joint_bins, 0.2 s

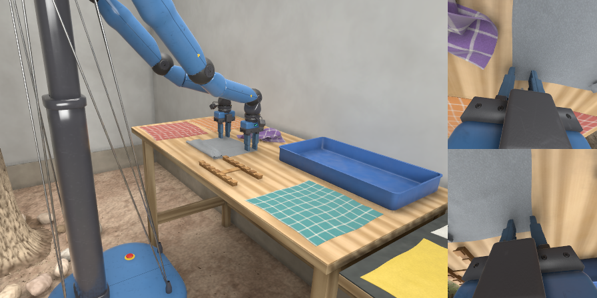R joints -12 34 39 0 -73 -78, 594 -106 13, 0 0 -100, 100 0 0, 32. L joints -11 33 40 0 -73 -79, 594 115 13, 0 1 -100, -100 1 0, 31. Torso joints 781. Base. Camera -265 -1200 478, 52 79 -32, 84 -54 1

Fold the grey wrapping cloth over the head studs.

128 128 128 129 126 128 67 128 125 133 128 126 128 67 128 128 128 128
